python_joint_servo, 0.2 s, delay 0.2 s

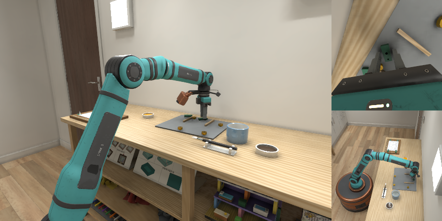R joints -9 24 77 0 79 -144, 886 134 875, 0 0 -100, -45 -89 0, 32. Base. Camera 36 -621 1180, 58 78 -23, 80 -60 -2
arm.servo_j([-0.161, 0.422, 1.340, 0.001, 1.373, -2.516])
arm.gripper.move(0.032)
base.move(0.000, 0.000, 0.000)

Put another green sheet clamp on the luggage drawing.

arm.servo_j([-0.161, 0.424, 1.357, 0.001, 1.354, -2.516])
